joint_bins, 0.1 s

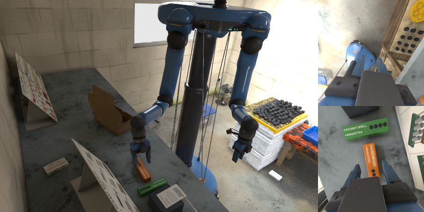R joints 30 8 94 15 -92 -55, 490 -384 909, 27 14 -95, 46 -89 0, 65. L joints -12 8 101 0 -109 44, 467 132 936, 0 0 -100, 53 -85 -1, 36. Torso joints 786. Base. Camera 1266 -394 1739, -85 8 -52, 4 100 8

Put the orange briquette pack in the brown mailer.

128 128 121 128 135 126 154 128 128 128 128 128 128 98 128 128 128 128
